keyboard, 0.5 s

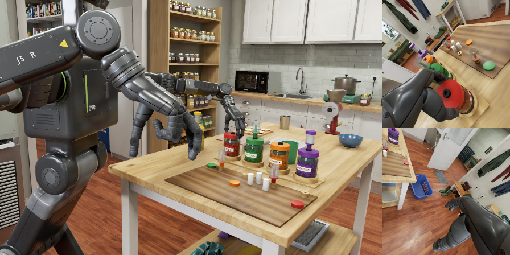R -46 164 545, 0 100 0, 100 0 0, 91, tips 15 -6 124, 24 100 125, 6 100 125, -10 41 66, -21 39 60. L 212 350 1472, 1 100 -1, -53 1 85, 72, tips 19 -4 124, 23 -92 125, 5 -90 125, -10 -43 56, -22 -42 51. Base. Camera 480, 1 21 98, 100 -3 0

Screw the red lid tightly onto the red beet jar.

R> d1 w1 L> d2 r5 w1 q2 x15
